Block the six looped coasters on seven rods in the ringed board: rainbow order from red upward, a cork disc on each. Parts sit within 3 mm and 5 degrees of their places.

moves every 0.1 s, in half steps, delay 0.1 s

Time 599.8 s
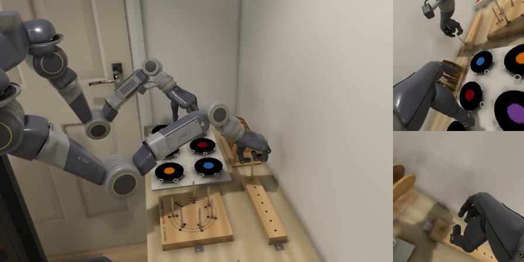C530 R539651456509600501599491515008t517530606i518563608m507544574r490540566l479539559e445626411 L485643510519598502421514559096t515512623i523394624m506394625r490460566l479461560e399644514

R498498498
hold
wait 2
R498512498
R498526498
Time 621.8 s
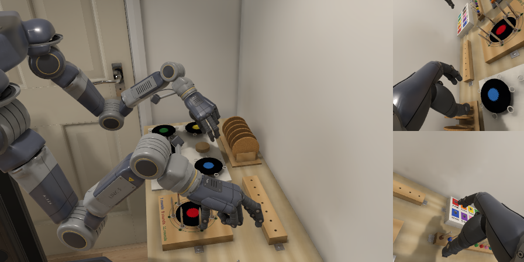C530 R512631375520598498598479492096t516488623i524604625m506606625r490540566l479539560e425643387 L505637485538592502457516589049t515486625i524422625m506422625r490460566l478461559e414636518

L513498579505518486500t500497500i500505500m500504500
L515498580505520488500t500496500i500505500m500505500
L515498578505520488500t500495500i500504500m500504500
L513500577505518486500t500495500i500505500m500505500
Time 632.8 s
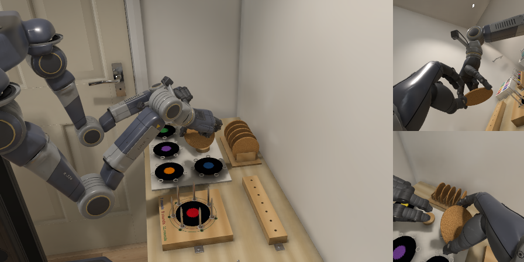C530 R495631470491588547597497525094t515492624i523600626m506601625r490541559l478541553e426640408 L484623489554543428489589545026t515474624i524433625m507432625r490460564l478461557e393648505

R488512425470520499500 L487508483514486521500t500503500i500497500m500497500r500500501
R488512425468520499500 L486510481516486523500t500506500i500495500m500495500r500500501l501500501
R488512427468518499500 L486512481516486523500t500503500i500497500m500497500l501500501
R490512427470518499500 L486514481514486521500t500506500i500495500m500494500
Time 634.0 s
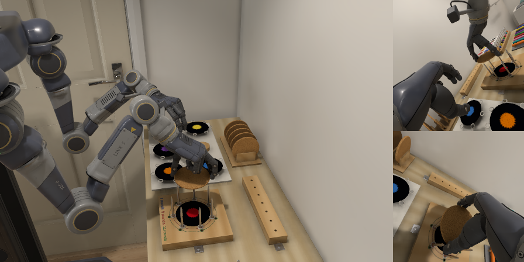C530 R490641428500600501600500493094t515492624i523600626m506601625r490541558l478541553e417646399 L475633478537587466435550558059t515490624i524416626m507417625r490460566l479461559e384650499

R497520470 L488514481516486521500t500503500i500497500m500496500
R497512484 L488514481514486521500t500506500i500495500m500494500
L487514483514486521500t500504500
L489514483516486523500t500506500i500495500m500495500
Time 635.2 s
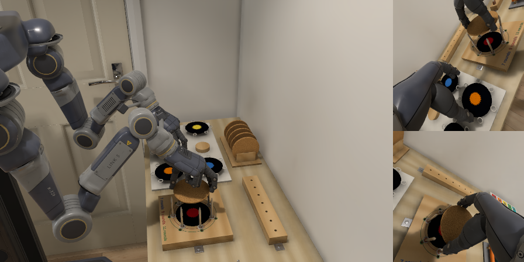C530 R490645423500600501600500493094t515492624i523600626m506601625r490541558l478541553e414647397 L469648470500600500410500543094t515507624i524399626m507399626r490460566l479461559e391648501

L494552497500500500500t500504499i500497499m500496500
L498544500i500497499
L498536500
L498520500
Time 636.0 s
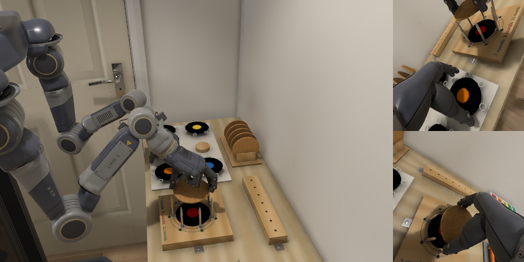C530 R490645423500600500600500493094t515492624i523600626m506601625r490541558l478541553e414647397 L468660469500600500410500543096t515512623i524395624m507394626r490460566l479461559e381650498

R498526502 L494510501493498487500
R498530500 L494514503493498485500
R498534500 L496520504
R498540500 L498522500
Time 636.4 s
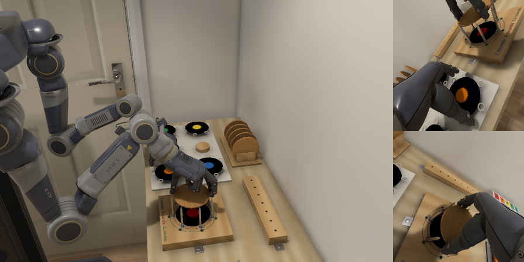C530 R490651423500600500600500493094t515492624i523600626m506601625r490541558l478541553e409648395 L467663470510599495410511542096t515512623i524395624m507394626r490460566l479461559e371650493

R500546500 L504516496
R500548498 L508506495502500500500
R498540498 L508502495503500506500
R498528500t500504501m500496501 L504504496505500510500
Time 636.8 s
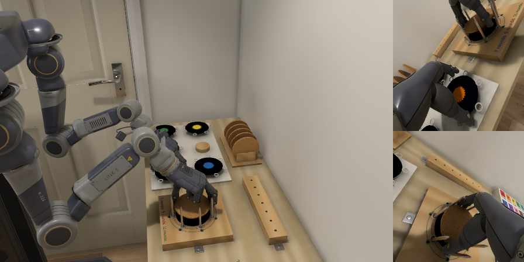C530 R490662423500600500600500493093t515492624i523600626m506601625r490541558l478541553e404649393 L469666469509600496410510542096t515512623i524395624m507394626r490460566l479461559e373650494

R498516500t500501500m500499500 L502504498505500512500
R498506500t500499500i500501500m500501500 L500504500505500512500t500492502i500504501m500504500
R498502500t500498500i500502500m500502500 Lt500491502i500505501
R498500500t500497499i500503499m500503500 L496500500t500492501i500504501m500504500
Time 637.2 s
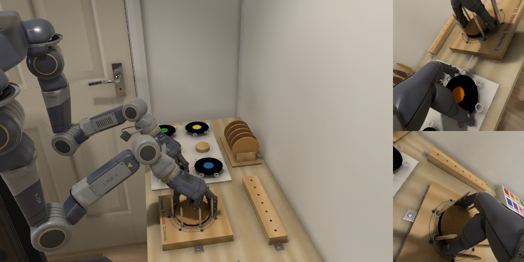C530 R490665423500600500600500493096t515490624i523601626m506603625r490541558l478541553e402650392 L469667469500600500409500543096t515509624i524399626m506396626r490460566l479461559e379650497

R500498500t500497499i500503499m500504500 Lt500497501i500498499m500501500
R502498500r500500502l500499502 Lt501492502i500499500m500502500r500500498l500500498
Ri500504499r500499504l500499504 L498500502r500500497
Rr500499504l500500503 Lr500500497l501500497
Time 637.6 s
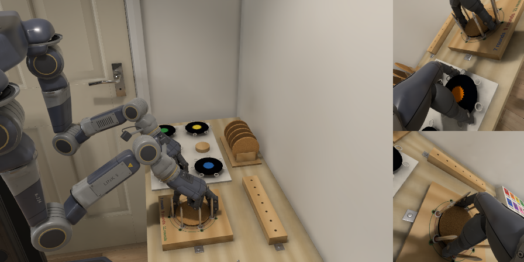C530 R491665423500600500600500493096t515487623i523604625m506607625r490541560l478540554e403649392 L469667469500600500410500543095t515507624i524399626m506397625r490460565l479461558e379650497

R500498500r500499505l500500502 Lt500494501i499502500m500503500r500500497
Rt500501500r500500502l500500502 Lm500504501r500500497l501499498
Rr500500502
Lt499495501r500499497l500499498
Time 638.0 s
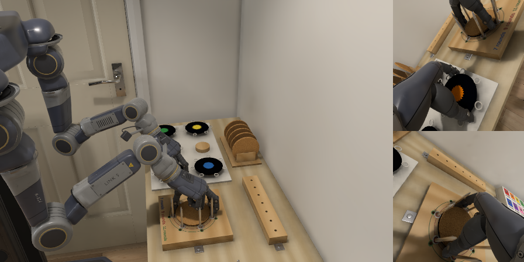C530 R491665423500600500600500493096t515488623i523605624m506607625r490540564l478540558e403649393 L469667469500600500410500543094t515506624i523399625m506396625r490460561l479460555e379650497

Rr500500501l501500501
Rr500500501
Rl501499501
hold
L498498500
R498484500 L498484500
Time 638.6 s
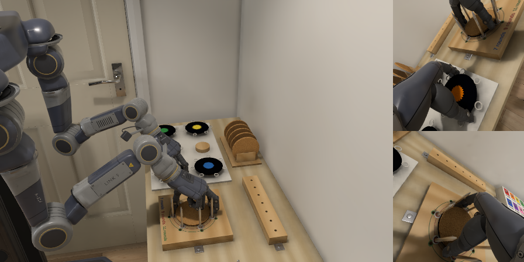C530 R491665423500600500600500493096t515488623i523605624m506607625r490540566l479539559e403649393 L469667469500600500410500543094t515507624i523399625m506396626r490459559l479459554e379650497

R498466500 L498466500
R498446500 L498448500
R498434500 L498434498
R498424500 L500426496
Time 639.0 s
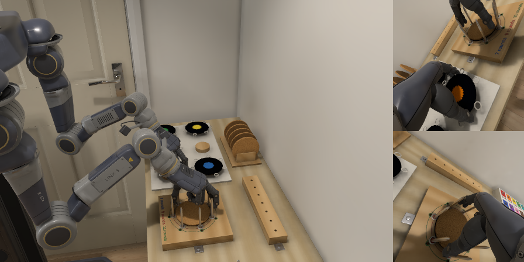C530 R491656423500600500600500493096t515488623i523605624m506607625r490540566l479539559e409648395 L469659469500600500410500543094t515507624i523399625m506396626r490459559l479459554e385649499

R500418498 L501426492
R505422484 L506434476i501501501r500499499
R513432465498500498500 L514444459
R523452440499500492500 L521462440502504500500
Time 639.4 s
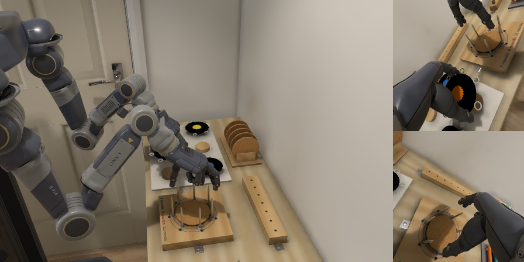C530 R492639421501600500600499493096t515488623i523606624m506607625r490540566l479539559e420645398 L470644465500600500410500543095t515507624i524398626m506396626r490458559l479459554e401646502

R531472418499502488500 L529478420
R534486409499502488500 L532490410500504500500
R536490409499500488500 L532496408498506500500
R536490409499500488500 L532498408e556470477
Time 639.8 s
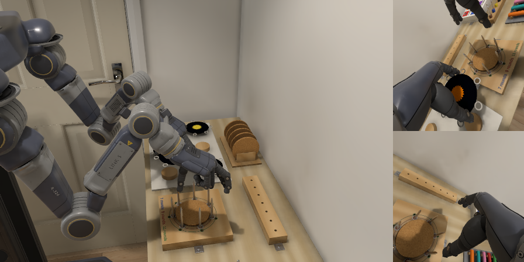C530 R500634403509600499599491492096t515488623i523606624m506607625r490540566l479539559e422644394 L477639448500600501411499545095t515507624i524398626m506396626r490458559l479459554e415640498

R536488409499500488500 L534500411498504500500
R533488415499500488500 L531500414500504500500
R531490420499500490500 L529500418500504498500
R523492438499500492500 L524506432498504498500
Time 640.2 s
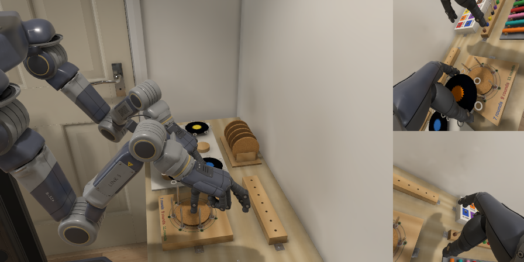C530 R508632384517599498598483493096t515488623i523606624m506607625r490540566l479539559e425643390 L485640428499600501412499548095t515507624i524398626m506396626r490458559l479459554e426633491

R516494459499502494500 L518514451
R506496480498502496500 L510520473
L503524488
R498498502 L498520496
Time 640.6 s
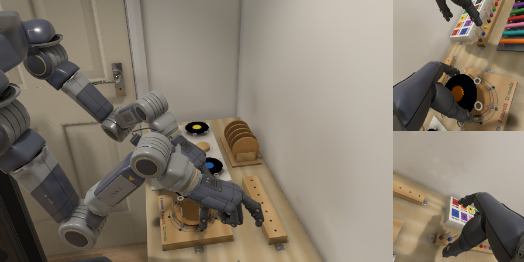C530 R512631375521598498598479492096t515488623i523606624m506607625r490540566l479539559e426643388 L488643418500600501413499549095t515507624i524398626m506396626r490458559l479459554e427631487

L498508500
hold
hold
hold
hold
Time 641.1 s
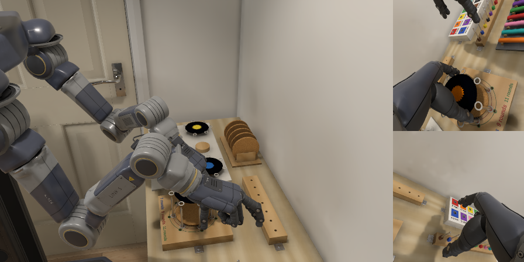C530 R512631375521598497598479492096t515488623i523606624m506607625r490540566l479539559e426643388 L489645418500600500413500549095t515507624i524398626m506396626r490458559l479459554e427632487

R497498506 L498498504
hold
L498498504
hold
hold
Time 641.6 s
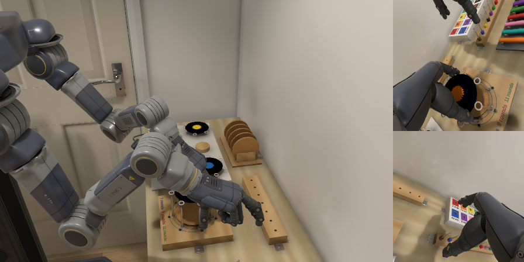C530 R512631376521598497598479492096t515488623i523606624m506607625r490540566l479539559e426643388 L489645418500600500413500549095t515507624i524398626m506396626r490458559l479459554e427632487

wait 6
L498500502
L496510502500502500500t500495501i499502500
L494522501
L496530502
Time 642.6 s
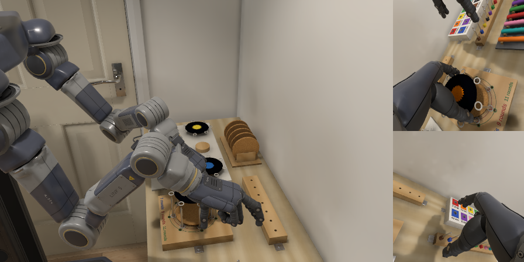C530 R512631376521598498598479492096t515488623i523606624m506607625r490540566l479539559e426643388 L488647418500600500414500550094t515507624i524399626m506396626r490458559l479459554e426633488

L498536502
L498546502
L498554502
L498550502
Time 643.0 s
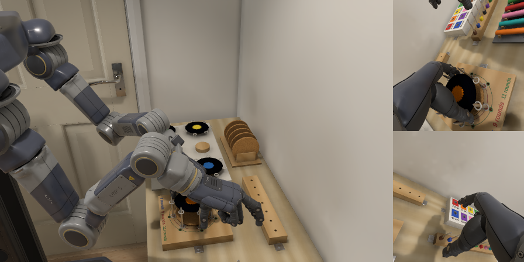C530 R512631376521598498598479492096t515488623i523606624m506607625r490540566l479539559e426643388 L488658418499600500414499550094t515507624i523399625m506396626r490458559l479459554e422636489

L498538502t500496501m500503500
L498522502t500499500i500501500m500501500
L498508502t500501500i500499500m500499500
Lt500502500i500498500
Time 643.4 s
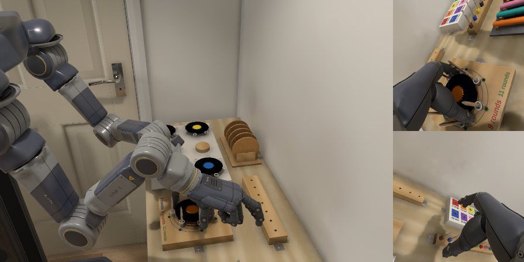C530 R512631376521598498598479492096t515488623i523606624m506607625r490540566l479539559e426643388 L488664418500600500414500550096t515508624i523399625m506396625r490458559l479459554e419638489

Lt500503499i500496499m500499500
L502498498
L504498496t500502499i500498499m500499500r500500502l500500502
L504498498r500502503
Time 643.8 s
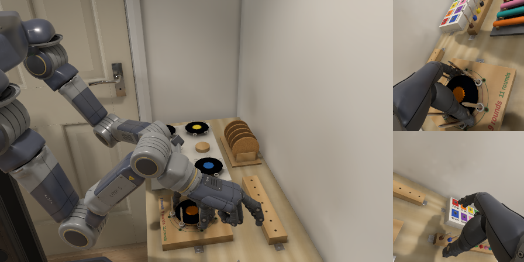C530 R512631376521598497598479492096t515488623i523606624m506607625r490540566l479539559e426643388 L489664418500600500414500550096t515511623i523398625m506395626r490458559l479459554e420637489

L500498500r500502504
Lr500501504l500500502
hold
Lr500500502l500500502
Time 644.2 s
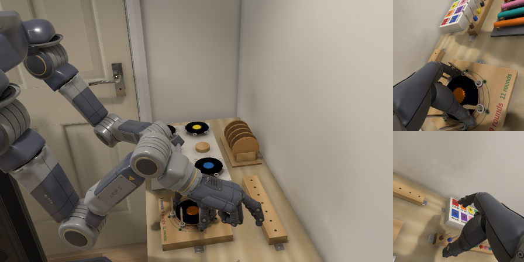C530 R512631376521598498598479492096t515488623i523606624m506607625r490540566l479539559e426643388 L489664418500600500414500550096t514512623i523398625m506394626r490460564l478460557e420637489

L498482502m500499500r500500502
L498462502t501499501i500498500m500502500
L498446500m500502500l500501501
L498438500t500496501i500501500l501501502
